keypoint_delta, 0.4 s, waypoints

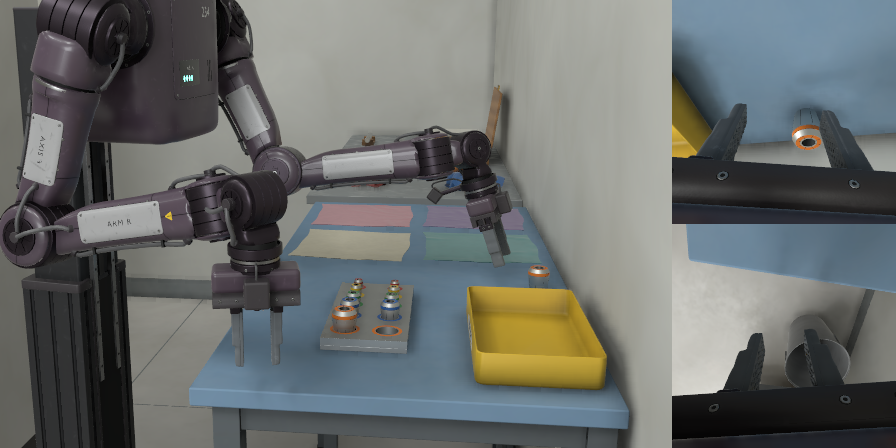R -102 418 1014, 0 100 1, 99 0 12, 35. L 312 417 1503, 32 94 -8, 32 -3 95, 66. Base. Camera 493, 0 23 97, 100 0 0

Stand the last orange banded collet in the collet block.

R500500500500500500500500500 L557504509495498511530493503 B500500500
